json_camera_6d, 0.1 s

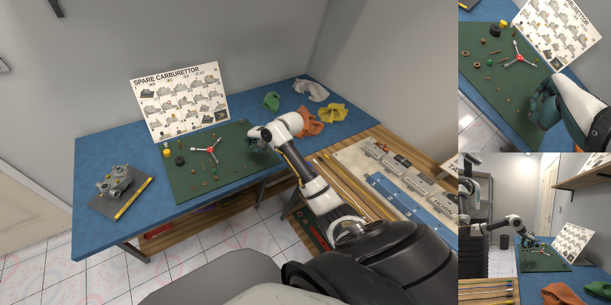R 102 -10 786, 0 65 76, -68 -56 47, 0, tips 18 34 106, 19 55 108, 7 44 66, -10 42 59, -22 40 53. Base. Head -26 49. Camera 694, 0 -65 -76
{"arm": {"position": [0.102, -0.010, 0.786], "rotation": [-0.737, 0.514, -0.440, -0.676, -0.564, 0.474], "gripper": 0.000, "thumb": [0.018, 0.034, 0.106], "index": [0.019, 0.055, 0.108], "middle": [0.007, 0.044, 0.066], "ring": [-0.010, 0.042, 0.059], "little": [-0.022, 0.040, 0.053]}, "base": [0.000, 0.000, 0.000], "head": [-0.448, 0.851]}

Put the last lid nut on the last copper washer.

{"arm": {"position": [0.090, -0.027, 0.770], "rotation": [-0.907, 0.319, -0.276, -0.422, -0.692, 0.585], "gripper": 0.000, "thumb": [0.018, 0.037, 0.105], "index": [0.020, 0.052, 0.106], "middle": [0.007, 0.044, 0.066], "ring": [-0.010, 0.041, 0.059], "little": [-0.021, 0.040, 0.054]}, "base": [0.000, 0.000, 0.000], "head": [-0.446, 0.851]}
